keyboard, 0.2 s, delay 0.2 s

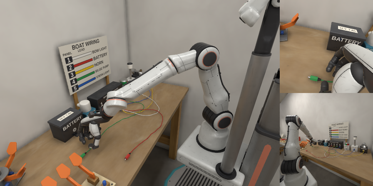R -271 599 608, -18 92 -35, -78 8 62, 15, tips 24 41 155, 25 93 157, 9 61 105, -14 57 94, -30 56 85. Base. Camera 1459, -1 46 89, 100 3 0

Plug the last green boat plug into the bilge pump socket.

> a6 f17 s7 x1 thumb 0 1 0 index 0 -1 0
